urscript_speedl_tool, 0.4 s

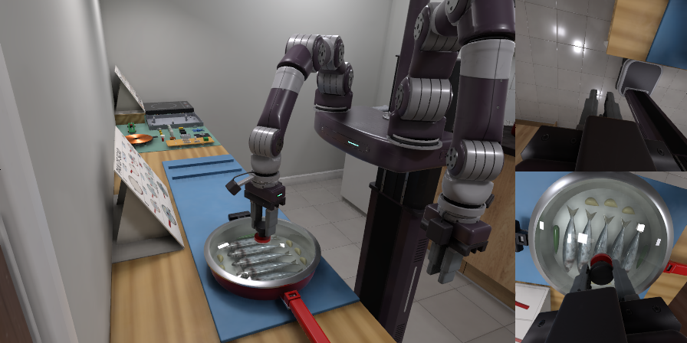R 25 452 716, 0 100 0, 69 0 -72, 38. L 351 405 497, 0 100 0, -36 0 93, 15. Base. Camera 577, 1 39 92, 100 -2 0

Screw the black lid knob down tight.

speedl(in_tool([0.001, 0.000, 0.008, -0.01, 0.01, 2.03]), a=5) # right
rq_move(173) # right
speedl(in_tool([0.000, 0.000, 0.000, 0.00, 0.00, 0.00]), a=5) # left
rq_move(213) # left
set_base([0.000, 0.000, 0.000])
